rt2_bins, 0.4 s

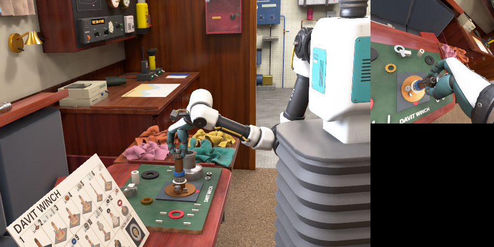R 427 -361 176, 2 1 -100, 62 -79 1, 33, tips 15 21 124, 24 69 126, 6 70 125, -10 43 56, -22 41 51. Base. Camera 478 971 677, -6 -96 -28, -100 7 -4

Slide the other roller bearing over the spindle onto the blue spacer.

0 128 128 111 128 128 128 206 128 128 128 128 128 128 128 128 128 128 128 128 128 128 128 128 128 128
